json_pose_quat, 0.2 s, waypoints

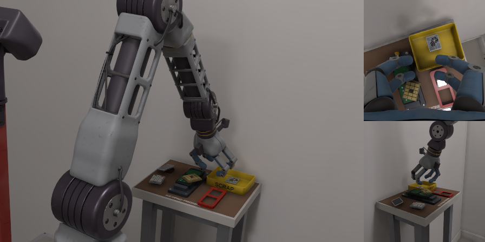R 834 -66 58, 44 -10 -89, -26 -96 -3, 40, tips 18 -28 131, 18 28 130, -18 28 131, -18 -28 131. Camera -424 -529 678, 85 40 -34, 45 -89 8
{"arm": {"position": [0.834, -0.066, 0.058], "rotation": [0.018, 0.964, -0.132, 0.230], "gripper": 0.040, "thumb": [0.018, -0.028, 0.131], "index": [0.018, 0.028, 0.130], "middle": [-0.018, 0.028, 0.131], "ring": [-0.018, -0.028, 0.131]}}

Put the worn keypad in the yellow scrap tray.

{"arm": {"position": [0.818, -0.048, 0.057], "rotation": [0.037, 0.958, -0.203, 0.202]}}
